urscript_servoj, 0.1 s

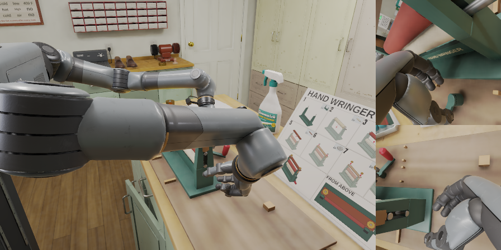R joints 80 65 -90 83 137 -62 36, 568 -168 102, -62 62 -48, 69 15 -71, 39, tips 17 19 124, 26 74 125, 6 75 125, -13 40 67. L joints 52 40 -41 78 103 -79 -96, 616 90 63, 25 -25 -94, 56 83 -7, 45, tips 17 -16 124, 26 -77 125, 6 -78 125, -15 -78 121. Torso joints 694. Base. Camera 409 -676 503, 16 89 -42, 98 -19 -2
servoj([1.3939, 1.1421, -1.5674, 1.4476, 2.3898, -1.0774, 0.6330]) # right
rq_move(151) # right
set_thumb([0.017, 0.019, 0.124]) # right
set_index([0.026, 0.074, 0.125]) # right
set_middle([0.006, 0.075, 0.125]) # right
set_ring([-0.013, 0.040, 0.067]) # right
servoj([0.9064, 0.7059, -0.7179, 1.3580, 1.8015, -1.3758, -1.6716]) # left
rq_move(135) # left
set_thumb([0.017, -0.016, 0.124]) # left
set_index([0.026, -0.077, 0.125]) # left
set_middle([0.006, -0.078, 0.125]) # left
set_ring([-0.015, -0.078, 0.121]) # left
set_torso([0.694])
set_base([0.000, 0.000, 0.0000])

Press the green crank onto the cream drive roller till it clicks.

servoj([1.3951, 1.1427, -1.5677, 1.4482, 2.3891, -1.0770, 0.6341]) # right
set_thumb([0.017, 0.018, 0.124]) # right
set_ring([-0.013, 0.040, 0.066]) # right
servoj([0.9044, 0.7014, -0.7262, 1.3559, 1.7875, -1.3685, -1.6746]) # left
rq_move(148) # left
set_thumb([0.017, -0.020, 0.124]) # left
set_index([0.026, -0.074, 0.125]) # left
set_middle([0.006, -0.075, 0.125]) # left
set_ring([-0.015, -0.075, 0.121]) # left
set_base([0.000, 0.000, -0.0005])
